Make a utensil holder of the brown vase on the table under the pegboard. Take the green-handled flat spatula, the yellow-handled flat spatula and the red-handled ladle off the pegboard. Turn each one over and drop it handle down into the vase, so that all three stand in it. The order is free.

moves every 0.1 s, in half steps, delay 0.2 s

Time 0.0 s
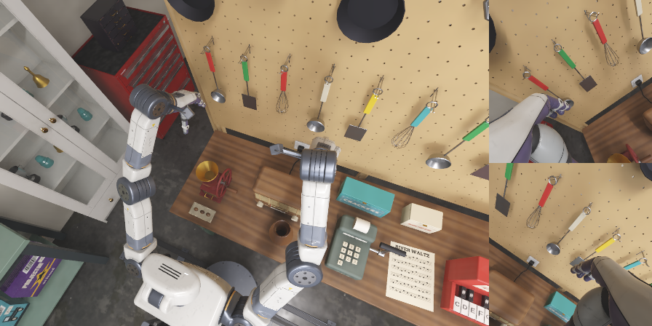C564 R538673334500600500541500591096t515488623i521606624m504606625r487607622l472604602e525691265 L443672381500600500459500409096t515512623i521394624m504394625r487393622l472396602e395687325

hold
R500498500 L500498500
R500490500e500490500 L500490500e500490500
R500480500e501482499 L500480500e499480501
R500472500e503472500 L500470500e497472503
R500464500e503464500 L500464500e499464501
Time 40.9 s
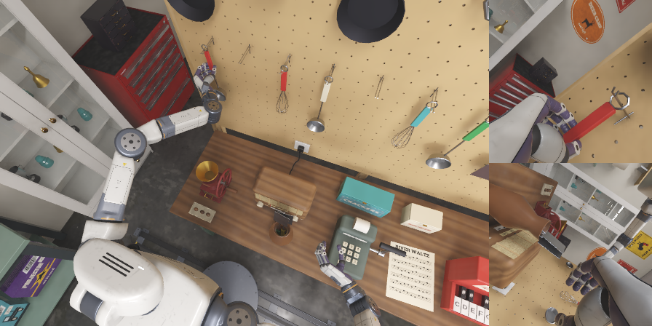C564 R560760284518515597402500518044t515517624i521576625m504576625r487576622l472579609e555687187 L450690458542500591591500458017t515467624i521435625m504435626r488441622l472439609e392671356

hold
hold
L497498500
hold
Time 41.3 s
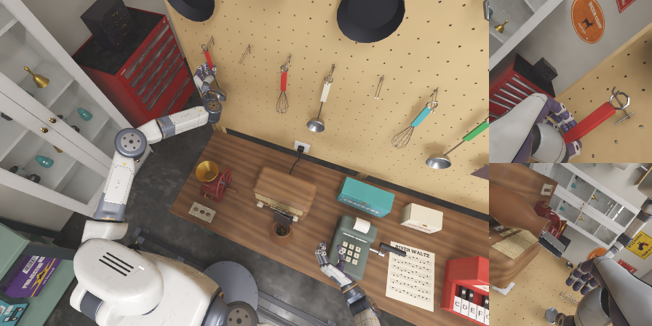C564 R560760284518515597402500518044t515517624i521576625m504576625r487576622l472579609e555687187 L450691458542500591591500458017t515467624i521435625m504436626r488441622l472439609e392671356

hold
hold
L496500490
L490498479e480480497
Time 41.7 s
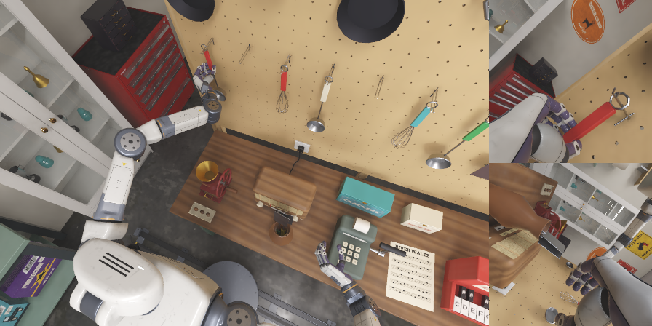C564 R560760284518515597402500518044t515517624i521576625m504576625r487576622l472579609e555687187 L449690458542500591591500458017t515467624i521435625m504436626r488441622l472439609e392671356

L481498459
L474496444
L474500429
L480502421499500499500
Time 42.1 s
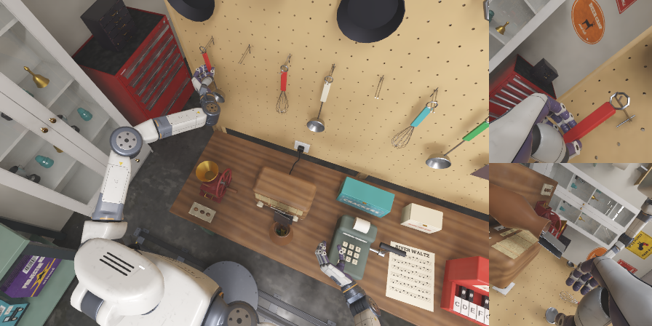C564 R560760284518515597402500518044t515517624i521576625m504576625r487576622l472579609e555687187 L447691452541500591591500459017t515467624i521435625m504436626r488441622l472439609e386666356

L500510407494500489500
L524516394490500479500
L544520385483498460500
L553522384476498448500e516506501
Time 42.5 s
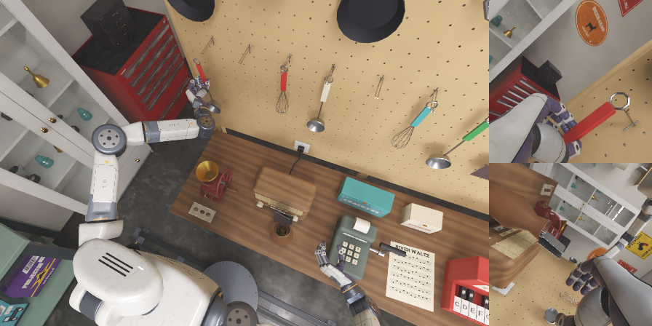C564 R560759284518515597402500518044t515517624i521576625m504576625r487576622l472579609e555687187 L444692435541500591591494459017t515467624i521435625m504436626r488441622l472439609e378662355

L555522388472498438500e517512503
L551520398470498434500
L549522402470496431500
L549524405469496432500
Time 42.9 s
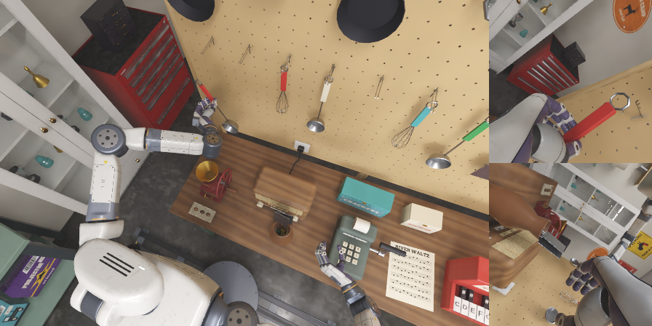C564 R561760284518515597402500518044t515517624i521576625m504576625r487576622l472579609e555687187 L454696412540501592582456464017t515467624i521435625m504435626r488441622l472439609e381665356

L552524408469498432500
L553522407470498431500
L555524405472498429500
L555524405470496431500
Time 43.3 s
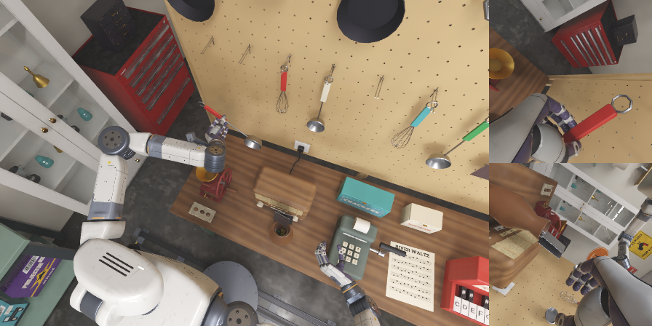C564 R560760284518515597402500518044t515517624i521576625m504576625r487576622l472579609e555687187 L464701393538502592552417480017t514467624i521436625m505435626r488441622l472439609e384672357

L553526407470496431500m500509496
L555526405472496429500
L553526409473498431500t504484495r500503499
L555526411473498431500
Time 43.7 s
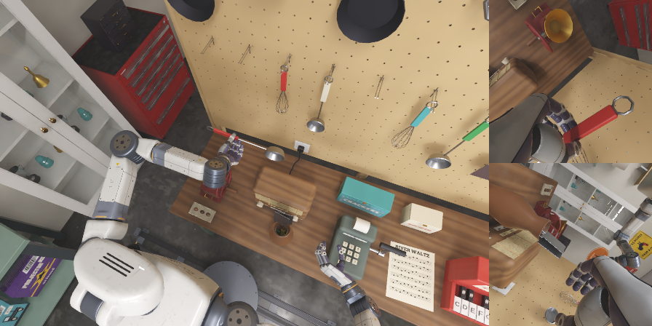C564 R560760284518515597402500518044t515517624i521576625m504576625r487576622l472579609e555687187 L475706373536502593506400500017t514467624i521436625m504435626r488441622l472439609e389683358

L553528409473496431500
L553528409473496431500
L553530409474496432500r500500499
L552532411474496432500
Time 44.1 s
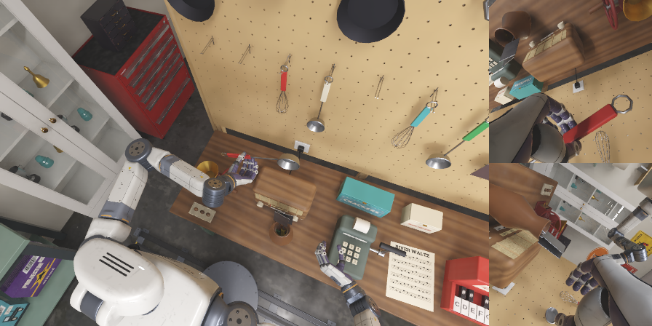C564 R560760284518515597402500518044t515517624i521576625m504576625r487576622l472579609e555687187 L486712354535503594458411518017t514468624i521436625m504435626r487442621l472439609e396698356

L553534409474496432500
L553534412476496431500
L555540411476496431500
L555546408477496432500e539598432
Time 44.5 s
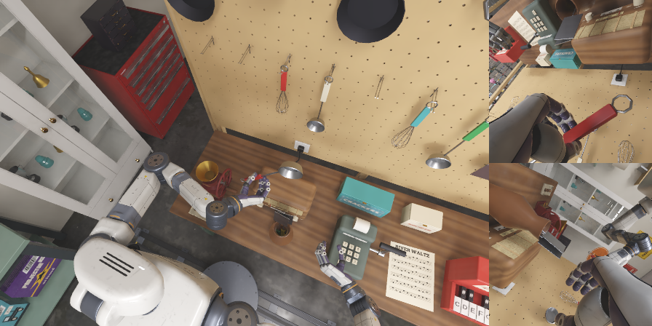C564 R560760284518515597402500518044t515517624i521576625m504576625r487576622l472579609e555687187 L497718336533504594422445530017t515468624i521436625m504435625r487442621l472439609e405717348

L556556404480498441500
L556566407486498452500e532604399
L548576423491498472500e510614388
L535584442497500486500e491602393
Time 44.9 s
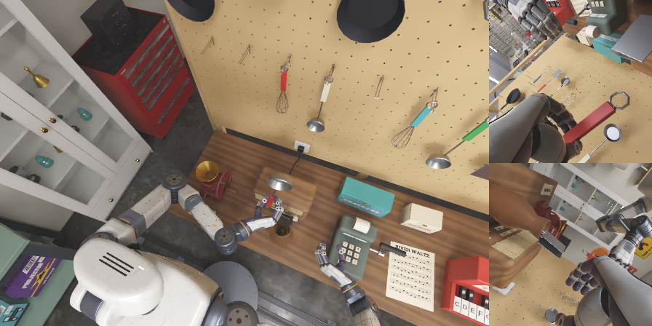C564 R560760284518515597402500518044t515517624i521576625m504576625r487576622l472579609e555687187 L509729317532505595406490533017t517468625i521436625m504437625r487442621l472439609e413738332

L521582467t500484495m500506498e479572419
L513574487e473552442
L504556501e477530466
L501536504
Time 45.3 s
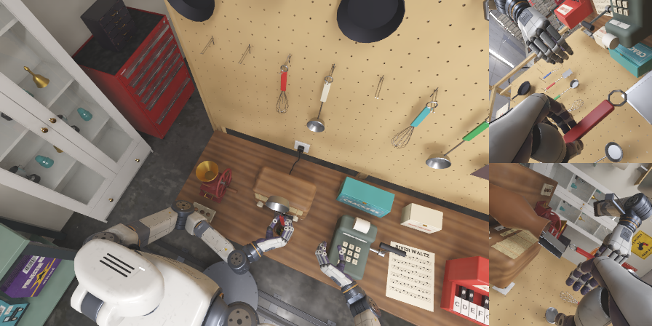C564 R560759284518515597402500518044t515517624i521576625m504576625r487576622l472579609e555687187 L516745306532504595405500532017t517468625i521435625m504437625r487442621l472439609e410755313

L500516503t498484495i500510497
L500506500
hold
hold
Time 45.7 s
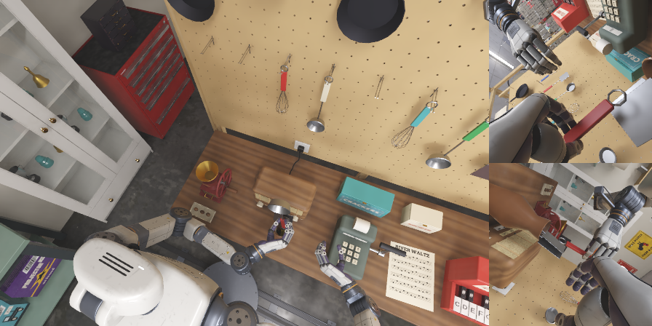C564 R560760284518515597402500518044t515517624i521576625m504576625r487576622l472579609e555687187 L516752307532504595405500532017t517468625i521436625m504437625r487442621l472439609e408757312

hold
hold
L499508501
L496518504
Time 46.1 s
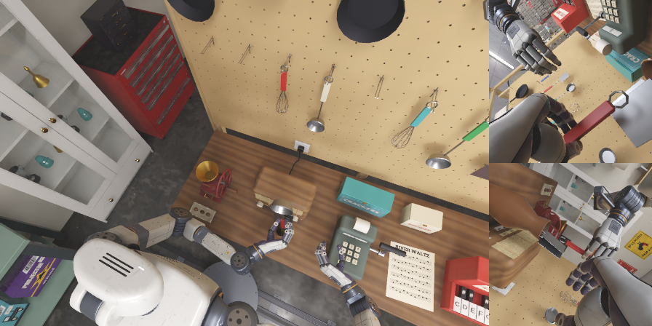C564 R560760284518515597402500518044t515517624i521576625m504576625r487576622l472579609e555687187 L516752307532504595405500532017t516468625i521436625m504437625r487442621l472439609e408756312

L494538506
L493554507e477518483
L494570503e473528468
L497576497e480524469
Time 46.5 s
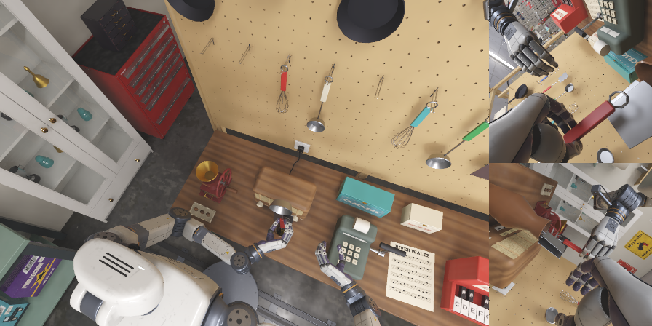C564 R560760284518515597402500518044t515517624i521576625m504576625r487576622l472579609e555687187 L515757308532504595405500532017t516468625i521436625m504437625r487442621l472439609e405758310

L499580493e490514476
L497580494e489516469
L499574496e486518460
L499566496
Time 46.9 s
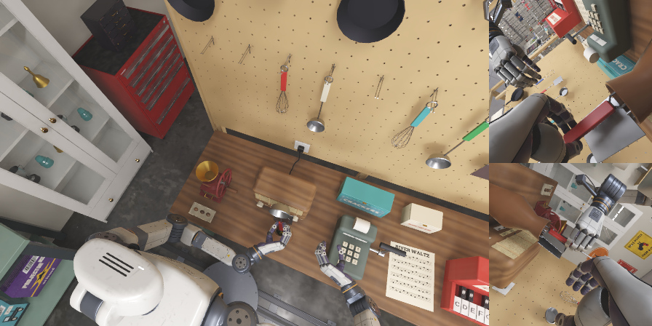C564 R560759284518515597402500518044t515517624i521576625m504576625r487576622l472579609e555687187 L514773307532504595405500532017t516468625i521436625m504437625r487442621l472439609e402763304

L499546496
L499528496t499488496i500507498m500505498
L499514499t499496499i500502499m500502499
Lt500501500i500499500m500499500r500499500l500499500
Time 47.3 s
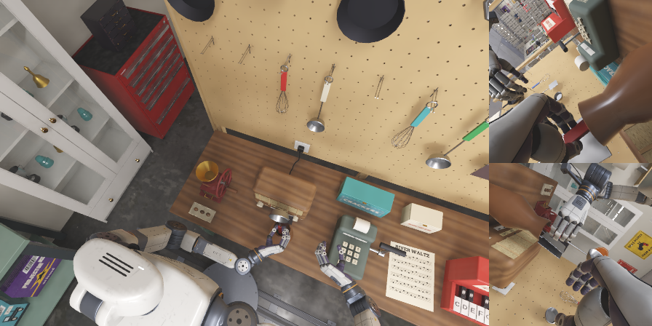C564 R560760284518515597402500518044t515517624i521576625m504576625r487576622l472579609e555687187 L514784306532504595405500532017t516468625i521436625m504437625r487442621l472439609e401764299

Lt500503500i500497500m500497500r500496500l500496500
Lt500505500i500495500m500495500r500494500l500494500
Lt499508500i500493500m500494500r500490501l500491500
Lt499505500i500497500m500497500r500492501l500492500
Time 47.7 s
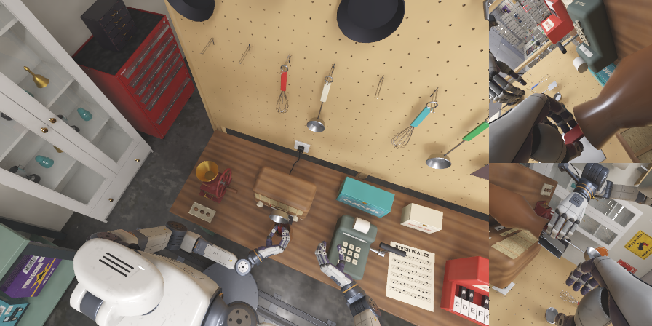C564 R560760284518515597402500518044t515517624i521576625m504576625r487576622l472579609e555687187 L514786306532504595405500532022t516471625i521433625m504434625r487440621l472436609e401764299

Li500501500r500494501
Lt498501499i500502500
Lt499500499
hold
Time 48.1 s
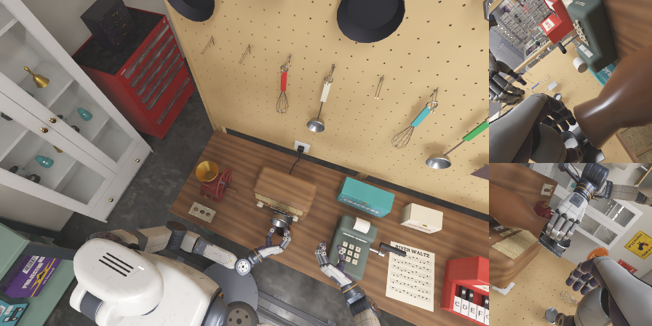C564 R560760284518515597402500518044t515517624i521576625m504576625r487576622l472579609e555687187 L514786306532504595405500532032t515477625i521430625m504430625r487430622l472428609e401764299

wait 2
L497498492t500513501i500487501m500487500r500487500l500487500
L493496482t500525501i500475501m500480501r500477500l499477497
L487490468t500523500i500477500m500477500r500479500l500479496
L477480460r500487499e477516472
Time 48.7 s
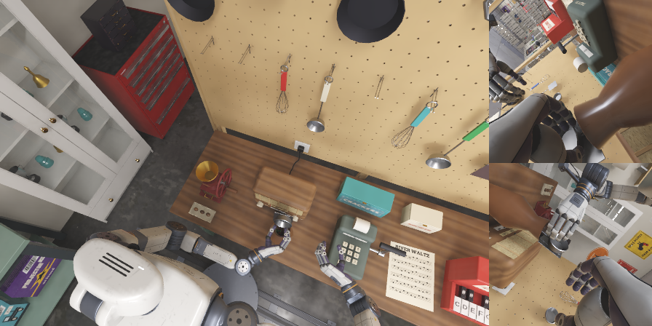C564 R560760284518515597402500518044t515517624i521576625m504576625r487576622l472579609e555687187 L514785305532504595405500532047t515484625i521422626m504423626r487422622l472419610e401765299

L456462468e450520473
L432448489l501500500
L415436514
L407434534
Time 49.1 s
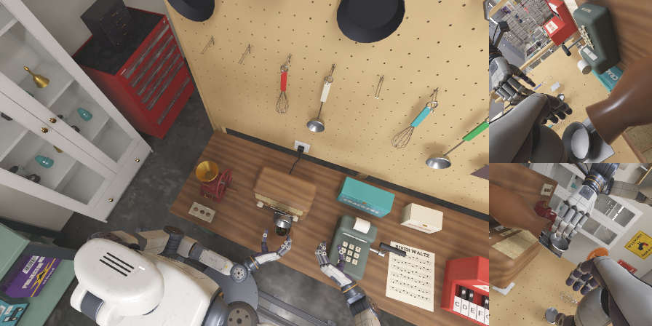C564 R561760284518515597402500518044t515517624i521576625m504576625r487576622l472579609e555687187 L507780299532504595405500532083t515502624i521404626m504404626r487404621l472403606e392768295

L407436548e412490548
L415444551e420484550
L431454547e432480543
L445464538e446482531
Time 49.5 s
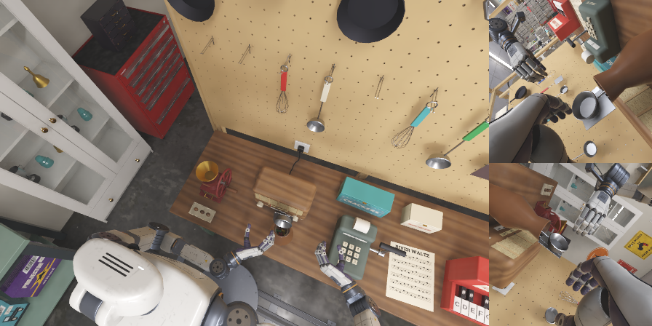C564 R560760284518515597402500518044t515517624i521576625m504576625r487576622l472579609e555687187 L488767306533505594405500533084t515503624i521404626m504404626r487404621l473403606e374766304

L463476526e465486521
L477486517e477490514
L492494509
hold
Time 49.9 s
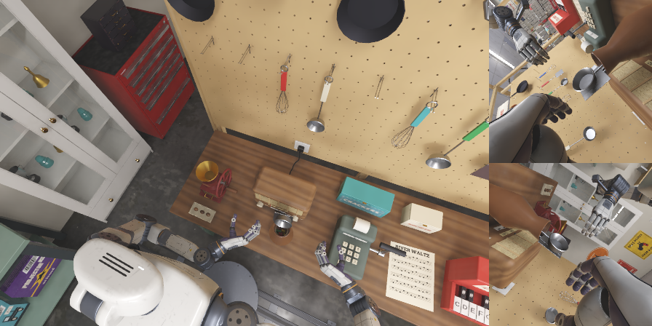C564 R560760284518515597402500518044t515517624i521576625m504576625r487576622l472579609e555687187 L478760313533504594405500533084t515503624i521404626m504404626r487404621l473403606e365763309

L500500500
hold
hold
hold
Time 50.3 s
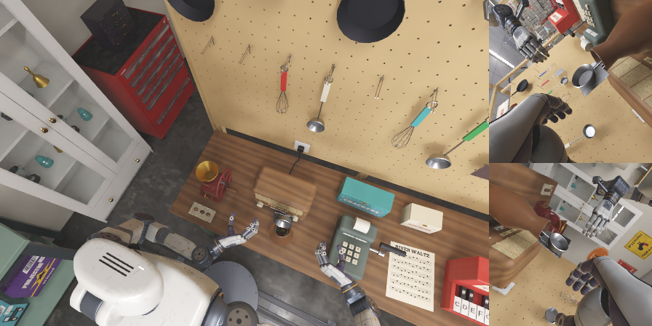C564 R560760284518515597402500518044t515517624i521576625m504576625r487576622l472579609e555687187 L477760314532504595405500532084t515503624i521404626m504404626r487404621l473403606e365763310

hold
hold
hold
hold
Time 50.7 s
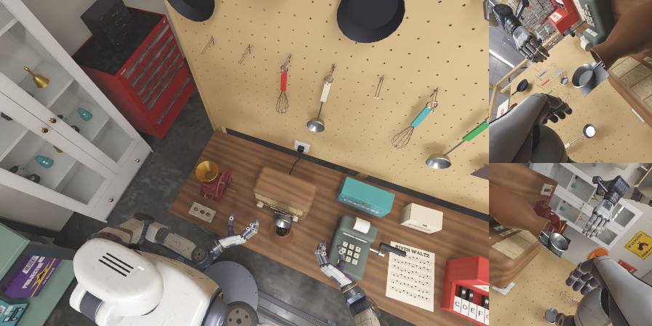C564 R560760284518515597402500518044t515517624i521576625m504576625r487576622l472579609e555687187 L477760314532504595405500532084t515503624i521404626m504404626r487404621l473403606e365763310

hold
hold
hold
hold
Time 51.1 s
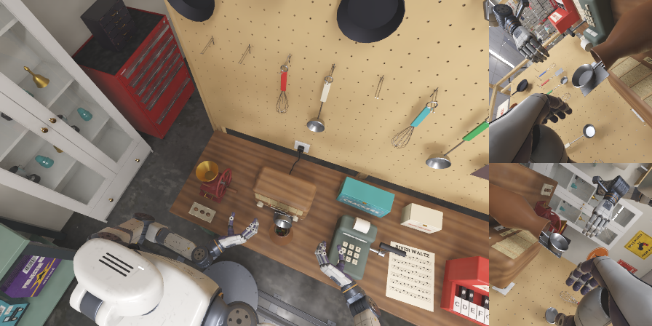C564 R560760284518515597402500518044t515517624i521576625m504576625r487576622l472579609e555687187 L477760314532504595405500532084t515503624i521404626m504404626r487404621l473403606e365763310

done
